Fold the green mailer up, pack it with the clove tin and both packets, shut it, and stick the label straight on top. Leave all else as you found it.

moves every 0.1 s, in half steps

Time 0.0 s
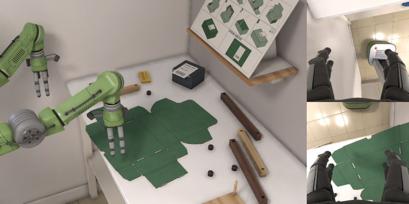C536 R463756537500600500477500597126t518426647i518574647m482574647r482426647e400708495 L376756629500600500523500403126t518574647i518426647m482426647r482574647e333721571

R498498496 L499498498
R498492496 L498492496
R499480498e503480501 L498480496e501482502
R499466498e503468501 L498466496e501470502
R498462496e501464502 L499462498e501466502
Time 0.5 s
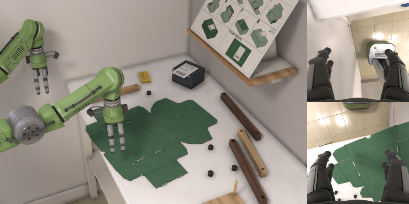C536 R463751537500600500477500597126t518426647i518574647m482574647r482426647e400705495 L376752629500600500523500403126t518574647i518426647m482426647r482574647e333718571

R496474497e500474500 L497474499e501476502
hold
hold
hold
hold
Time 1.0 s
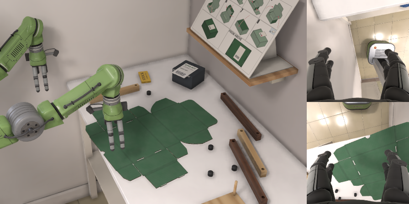C536 R463749537500600500477500597126t518426647i518574647m482574647r482426647e400701495 L376750629500600500523500403126t518574647i518426647m482426647r482574647e333714571

R498498496
R508492480502500495500t500505500i500495500m500495500r500505500 L507496478501500497500t500495500i500505500m500505500r500495500
R530476450502500487500t500510500i500490500m500490500r500510500 L516492462503500494500t500489500i500511500m500511500r500489500
R537472437503500485500t500511500i500489500m500489500r500511500 L514492467t500488500i500512500m500512500r500488500
R523480458t500510500i500489500m500489500r500511500 L505496484t500490500i500511500m500511500r500489500
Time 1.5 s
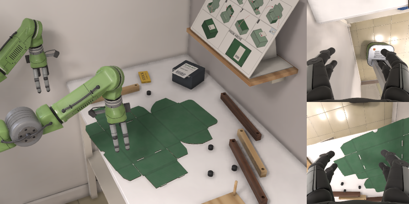C536 R469745529508600502477500597110t518437647i518563647m482563647r482437647e399703491 L379749624503600501523501403109t518563647i518437647m482437647r482563647e332716568

R506494486t500507500i500489500m500489500r500511500 Lt500493500i500511500m500511500r500489500
R500498500500500500500t500506500i500489500m500489500r500511500 Lt500495500i500511500m500511500r500489500
Rt500505500i500489500m500489500r500511500 Lt500495500i500511500m500511500r500489500
Rt500506500i500489500m500489500r500511500 Lt500494500i500511500m500511500r500489500
Rt500507500i500489500m500489500r500511500 Lt500493500i500511500m500511500r500489500
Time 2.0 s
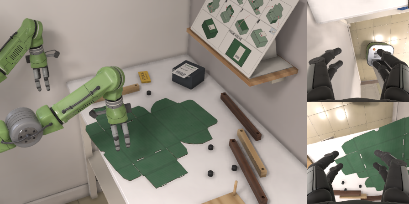C536 R469745529508600502477500597084t518447647i518547647m482547647r482453647e400703490 L379749624503600501523500403084t518553647i518453647m482453647r482547647e332716568

R495498496t500508500i500489500m500489500r500511500 L495496496t500492500i500511500m500511500r500489500
R495498496t500509500i500489500m500489500r500511500 Lt500491500i500512500m500512500r500488500
Rt500509500i500488500m500488500r500512500 L496498497t500491500i500512500m500512500r500488500
Rt500509500i500488500m500488500r500512500 Lt500491500i500512500m500512500r500488500
Rt500509500i500487500m500487500r500513500 Lt500491500i500512500m500512500r500488500
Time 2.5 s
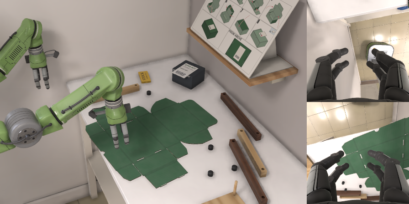C536 R469745528508600502477500597054t518460647i518530647m482530647r482470647e399703490 L379749624503600501523500403054t518540647i518470647m482470647r482530647e332716568

Rt500512500i500494500m500494500r500506500 Lt500488500i500506500m500506500r500494500
R498498496t500512499i500494499m500494499r500506499 L500498496t500488500i500506500m500506500r500494500
R506492486501500497500t500513500 L511494474502500495500t500487500
R518486470502500492500t500505498i500489497m500489497r500511497 L513492466t500495498i500510497m500510497r500490497
R517486468502500492500t500499500i500499500m500499500r500501500 L507494476t500499500i500501500m500501500r500499500
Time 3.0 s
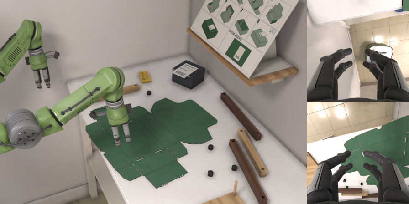C536 R472743525511599503477500597028t518476646i518519645m482519645r482481645e399703489 L381748620505600502523501403028t518524646i518481646m482481646r482519646e331717566

Rt500501500i500500501m500500501r500500501 Lt500498500i500499500m500499500
Rt500514496i500487495m500487495r500513495
Rt500502500i500502500m500502500r500498500
R498498501t500500501i500503501m500503501r500497501
hold
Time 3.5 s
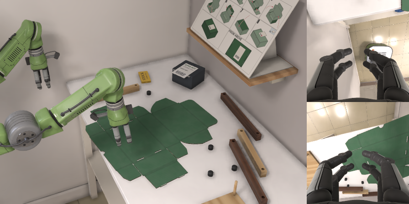C536 R472743524512599503477500597025t518478646i518520646m482520646r482480646e399704488 L381748620505600502523500403028t518522647i518478646m482478646r482522647e331717566

R501496493 L502496487501500497500
R509492482500500496500 L516490462502500495500
R514488475501500493500 L521486450502500492500
R510492481 L513490466
L502496487
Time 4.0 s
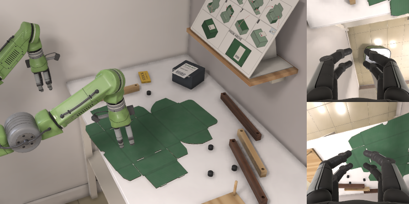C536 R475742521515599503477500597027t518478647i518521647m482521647r482479647e400704486 L384746612509600503523501403028t518522647i518478646m482478646r482522647e329718562

R499498498
hold
hold
R506494486503500496500 L498498496
R514488475503500494500 L499498494
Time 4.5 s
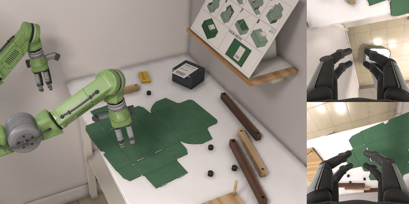C536 R476741519516599504477500597027t518478647i518521647m482521647r482479647e400704486 L385746612509600503523501403028t518522647i518478646m482478646r482522647e329718562

R511490478
hold
hold
hold
hold
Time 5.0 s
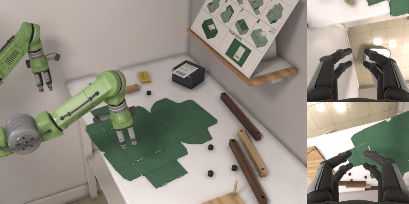C536 R477740518517598504477500597027t518478647i518521647m482521647r482479647e400704484 L385746612509600503523501403028t518522647i518478646m482478646r482522647e329718562

hold
R502496490499500498500 L499498494
R506494486500500496500
R505494488
L499498498
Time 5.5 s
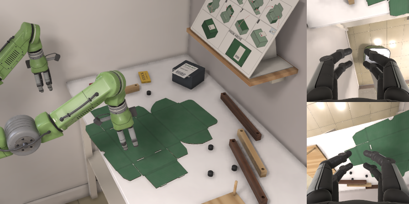C536 R478739516519598504477500597027t518478647i518521647m482521647r482479647e400705484 L385746612509600503523501403028t518522647i518478646m482478646r482522647e329718562

hold
hold
Rt500498500i500503500m500503500r500497500 L522492502506514499500t500503500i500497500m500497500r500503500
Rt500492500i500509500m500509500r500491500 L545486508515530499500t500508500i500492500m500492500r500508500
Rt500487500i500514500m500514500r500486500 L559484509518536500500t500513500i500487500m500487500r500514500
Rt500483500i500517500m500517500r500483500 L561484508520536499500t500517500i500483500m500483500r500517500
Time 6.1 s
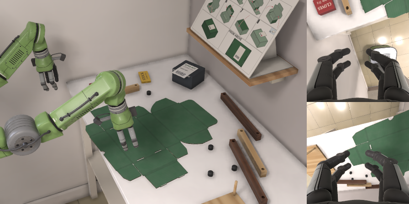C536 R478739516519598504477500597042t518471647i518529647m482529647r482471647e400705484 L393744613510599509507508401042t518529647i518471647m482471647r482529647e333719565

Rt500486500i500514500m500514500r500486500 L564480505520536499500t500514500i500486500m500486500r500514500
L566476501519536497500
L570472499519536497500t500503500
Ri500502500m500502500r500498500 L571470497519536497500i500498500m500498500
L575466492520534496500
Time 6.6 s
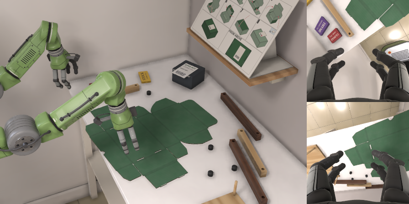C536 R478739516519598504477500597069t518457647i518542647m482542647r482458647e400705484 L411739615516596521475525406069t518543647i518458647m482458647r482542647e344719568

L578462488520534496500
L579458483520534496500
L578454477520536496500
L579452474522536495500
L575454474520532494500
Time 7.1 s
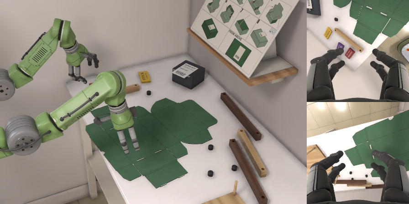C536 R478739516519598504477500597069t518457647i518542647m482542647r482458647e400705484 L433728611527591532449542425070t518543647i518457647m482457647r482542647e357715568

L547470482513520495500
L516488492
hold
hold
hold
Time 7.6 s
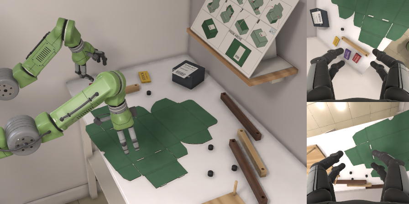C536 R478739516519598504477500597069t518457647i518542647m482542647r482458647e400705484 L439724609531588535443547432070t518543647i518457647m482457647r482542647e360714567

hold
L498500501
hold
hold
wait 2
R500502496499500498500
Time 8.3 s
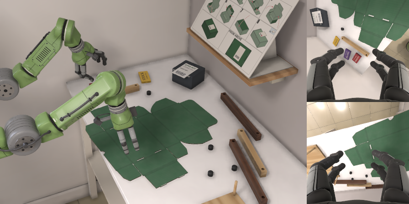C536 R478739516519598504477500597069t518457647i518542647m482542647r482458647e400705484 L439724609531588535443547432070t518543647i518457647m482457647r482542647e360715568

R502508490496498497500
R505514484493498495500
R508520477491496491500
R511526474487496489500e489516497
R513532468484494486500e484518495
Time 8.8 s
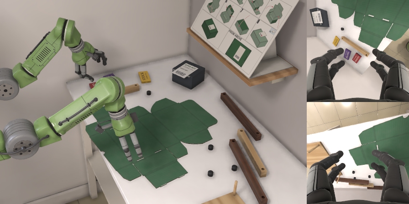C536 R481744511526597497474510596069t518457647i518542647m482542647r482458647e398708483 L439724609531588535443547432070t518543647i518457647m482457647r482542647e360715567

R515534465482492483500e481522494
R517538459478490480500e477532492
R520538456475488479500e475532491
R520538453474486477500e471536488
R520536453473484474500e466538487
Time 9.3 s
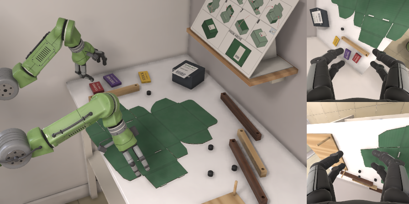C536 R487754500544588481468534588069t518457647i518543647m482543647r482457647e392715480 L439724609531588535443547432070t518543647i518457647m482457647r482542647e360714567

R517536455470480473500e460540485
R517532459469476471500e457540482
R514528463468474469500e453542480
R509522470467472468500e449542480
R505516479464468467500e445540477
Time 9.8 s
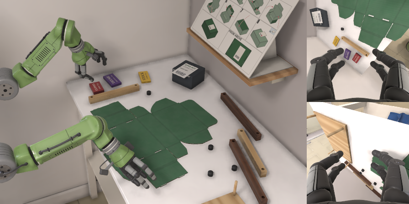C536 R492761490570566472464566566069t518457647i518543647m482543647r482457647e380726475 L439724609531588535443547432070t518543647i518457647m482457647r482542647e360714567

R502508490466464466500e442536476
R500500504468460465500e441532475
R497486520470458461500e444524475 Le503502501
R495470537474456459500
R495450555478452458500
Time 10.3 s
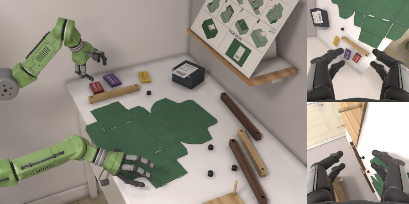C536 R493757495594533489472590532069t518457647i518543647m482543647r482457647e365733469 L439724609531588535443547432070t518543647i518457647m482457647r482542647e360714568

R495432571481450456500
R491416586486448453500
R486402598491444453500
R476398608493442456500
R465398614495438460500
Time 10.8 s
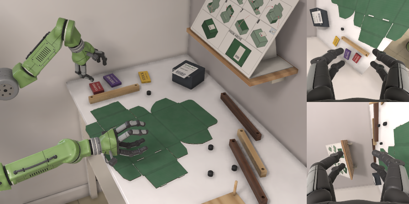C536 R489734521594496534499599515069t518457647i518543647m482543647r482457647e360736466 L439724609531588535443547432070t518543647i518457647m482457647r482542647e360714568

R450410615493436465500e511470503
R436426611488436473500e513482502
R424452608480434479500
R416468594477434483500
R412490578474436489500e515490503
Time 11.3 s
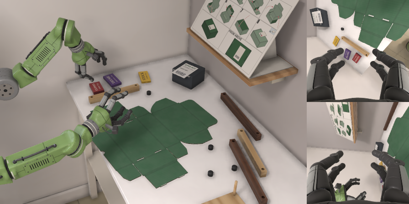C536 R470720550559489580514599504069t518457647i518543647m482543647r482457647e362730467 L439724609531588535443547432070t518543647i518457647m482457647r482542647e360715568

R411510563468440495500e516492505
R413528546462446497500e516490505
R417540528459450499500e516486505
R423552509454454504500e516486505 Le500502500
R431560494451460506500e516486505 Le503504501
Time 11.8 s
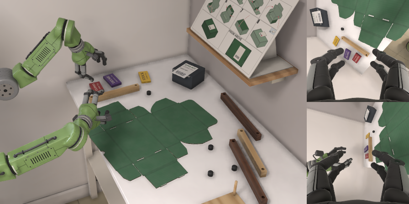C536 R447732558519521596518595475069t518457647i518543647m482543647r482457647e364727467 L439724609531588535443547432070t518543647i518457647m482457647r482542647e360715568

R440564477451466506500
R451564463449472507500
R459562452447476508500e516488505
R466558441447482508500e516494505
R476554433446486506500e514492504
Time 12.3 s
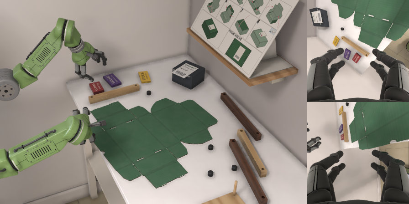C536 R435750546498562578522577440069t518457647i518543647m482543647r482457647e366725468 L439724609531588535443547432070t518543647i518457647m482457647r482542647e361715568

R483546430448490505500e512486505
R488540427450494504500e510488506
R492532425452498503500e509488504 Le500502500
R497524427455502501500e507488505 Le503504501
R500516432460504501500e507488505 Le503504501
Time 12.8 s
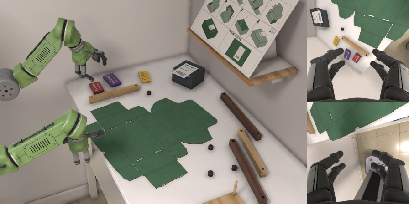C536 R432761527494589546522546414070t518457647i518543647m482543647r482457647e367722468 L439724609531588535443547432070t518543647i518457647m482457647r482542647e361715568

R501510438464504501500e507490505 Le503504501
R502504444468504499500e507492505
R504502452472504499500e507494505
R503500462477504499500
R502498470483502498500
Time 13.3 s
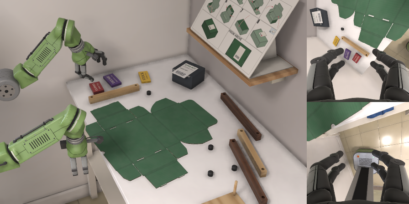C536 R433762513496597523519523405070t518457647i518543647m482543647r482457647e367721469 L439724609531588535443547432070t518543647i518457647m482457647r482542647e361715568

R500498479490502498500
R499498489493502499500
hold
hold
hold
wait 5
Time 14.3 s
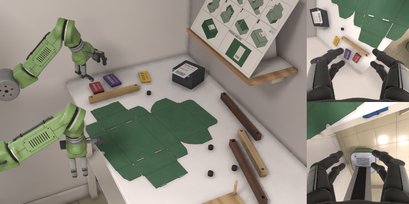C536 R434762511496598519518519404070t518457647i518543647m482543647r482457647e367720469 L439724609531588535443547432070t518543647i518457647m482457647r482542647e361716568

R500500500 L496500502503502501500
L496502509506504503500
L494504514513504507500
R497498499 L492506523521506509500
L488508529528510515500
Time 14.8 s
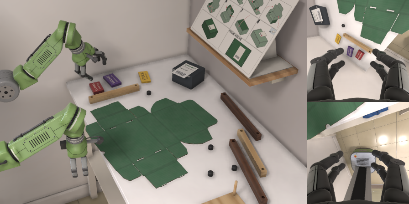C536 R434762512496598519518519404070t518457647i518543647m482543647r482457647e368720469 L438726613528586543438551440070t518543647i518457647m482457647r482542647e361716567

L487506534533514519500
L486502537539516522500
L484498542546518528500
L485492544552520534500
L486486541557524540500
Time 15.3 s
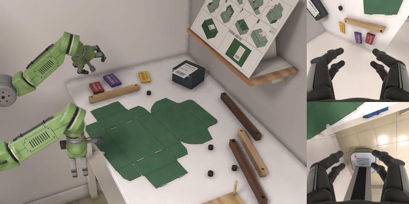C536 R434762512496598519518519404070t518457647i518543647m482543647r482457647e368720469 L434725625518569570418549472070t518543647i518457647m482457647r482542647e359720565

L488478538563528546500
L494466531567530553500
L501456520573532561500
L512448505579534567500
L527444486582534574500
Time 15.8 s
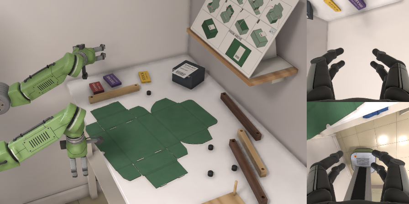C536 R434762512496598519518519404070t518457647i518543647m482543647r482457647e368720469 L435714631518523596402501518070t518543647i518457647m482457647r482542647e353726560

L541442462587534578500
L553446438591536581500
L565456413594536584500
L575470394597536580500
L579490381594536575500
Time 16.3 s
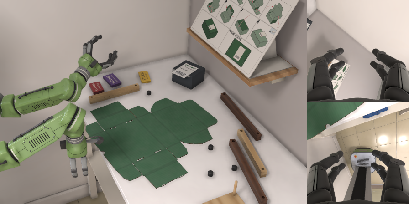C536 R434762511496598519518519404070t518457647i518543647m482543647r482457647e368720469 L453701611551471581439422510070t518543647i518457647m482457647r482542647e346731556

L578510377587538567500
L575530381577540561500
L566546395567542553500
L555552412551544545500
L545558431535544540500
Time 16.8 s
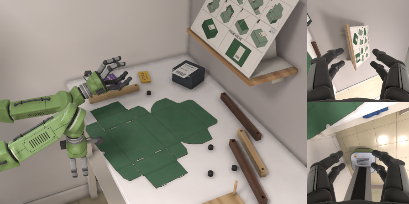C536 R434762511496598519518519404070t518457647i518543647m482543647r482457647e368720469 L472711582588469535479407471070t518543647i518457647m482457647r482542647e340734555

L534558448521544539500
L525560462511542537500
L514560467504542538500e498488510
L504562469503540539500
L494568472502536542500
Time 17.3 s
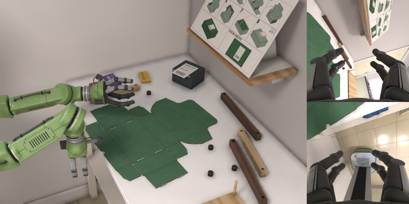C536 R434762511496598519518519404070t518457647i518543647m482543647r482457647e368720469 L477729571600500499500406466070t518543647i518457647m482457647r482542647e338732557

L486562465503536544500e506494508
L477562456506538545500
L468560453507538544500
L460556451512538544500
L454554452514538543500e516486505
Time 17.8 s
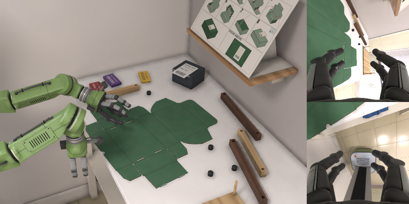C536 R434762512496598519518519404070t518457647i518543647m482543647r482457647e368720469 L471744560590535472521412458070t518543647i518457647m482457647r482542647e340729559

L446548454515538542500e518492504
L441542461517536541500e518490504
L438536469520536537500e518486504
L435532480521534536500e518484504
L434528490521532534500e518484504
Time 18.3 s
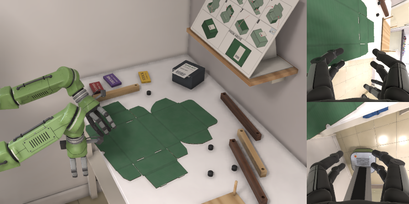C536 R434762511496598519518519404070t518457647i518543647m482543647r482457647e368720469 L453758551557570457532432434070t518543647i518457647m482457647r482542647e343726560

L436522498521530532500
L438520506523528531500
L439514514522526529500e517488502
L444508518520522525500e515492503
L449506523521520523500e514492501
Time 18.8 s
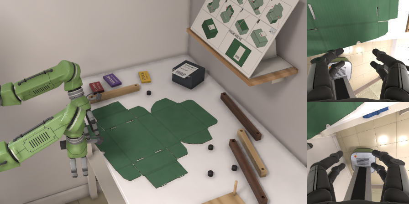C536 R434762511496598519518519404070t518457647i518543647m482543647r482457647e368720469 L437763554528588462529454416070t518543647i518457647m482457647r482542647e345723560

Re503500501 L454502524520520521500e513486502
Re503504501 L459500526519518519500e513486502
L466496525517514516500e512490501
L469496523516512514500
L474496523514512513500
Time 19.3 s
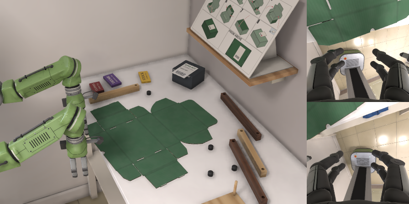C536 R434762512496598519518519404070t518457647i518543647m482543647r482457647e368721469 L427763561510596474522473406070t518543647i518457647m482457647r482542647e347721560

L477496521512510510500
L483496516510506506500
L486498512507504505500e504502500
L490496507505504504500
hold
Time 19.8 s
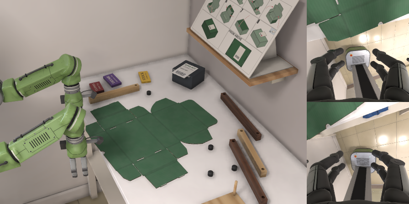C536 R434762511496598519518519404070t518457647i518543647m482543647r482457647e368721469 L423762565504598480518480404070t518543647i518457647m482457647r482542647e348719561

hold
hold
B502499501
B508495506
B517489514
B527483523
